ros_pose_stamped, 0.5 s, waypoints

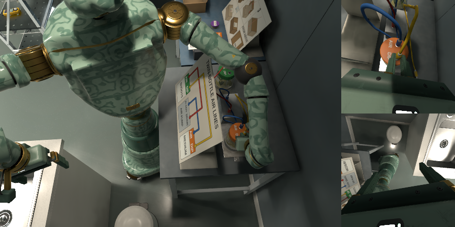R 373 -294 1321, 0 0 -100, 0 -100 0, 110. L 411 404 1034, -59 27 -76, 40 92 2, 14. Base. Camera 657 16 1959, -45 13 -89, 36 93 -5
right_pose: {position: {x: 0.3725, y: -0.2939, z: 1.3210}, orientation: {x: -1.000, y: 0.000, z: 0.001, w: 0.000}}
right_gripper: {position: 0.1100}
left_pose: {position: {x: 0.4107, y: 0.4037, z: 1.0342}, orientation: {x: -0.187, y: -0.919, z: -0.079, w: 0.339}}
left_gripper: {position: 0.0136}
base: {forward: 0.0000, left: 0.0000, turn_left: 0.000}

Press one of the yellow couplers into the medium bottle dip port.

right_pose: {position: {x: 0.3724, y: -0.2938, z: 1.3211}, orientation: {x: -1.000, y: 0.000, z: 0.000, w: 0.000}}
left_pose: {position: {x: 0.4103, y: 0.4033, z: 1.0167}, orientation: {x: -0.188, y: -0.919, z: -0.079, w: 0.339}}
left_gripper: {position: 0.0000}
